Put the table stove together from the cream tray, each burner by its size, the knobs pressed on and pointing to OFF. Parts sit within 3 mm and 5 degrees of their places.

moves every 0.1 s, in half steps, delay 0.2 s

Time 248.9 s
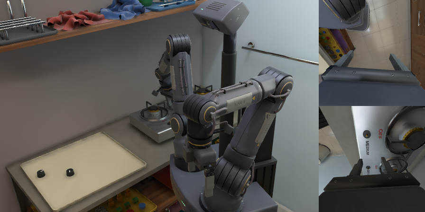C526 R507707664521596521429500571055e516600596 L521658442500600500531500405110e583604489

R400508434491438505500e509500493
R400508434492438503500e499502504
R401510434491440501500
R400512432491440501500
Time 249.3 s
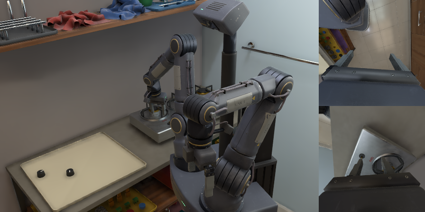C526 R485708650508597523405500531055e520599592 L521658442500600500531500405110e583605489

R404512433491440501500
R402512432491438501500
R401514430492438499500
R405516431493442497500
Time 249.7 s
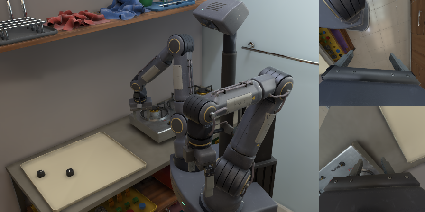C526 R464711635498598518401501485055e517600598 L521658442500600500531500405110e583604489

R406516434493444497500
R402516432493442497500
R405516431494444498500
R408518433495448496500
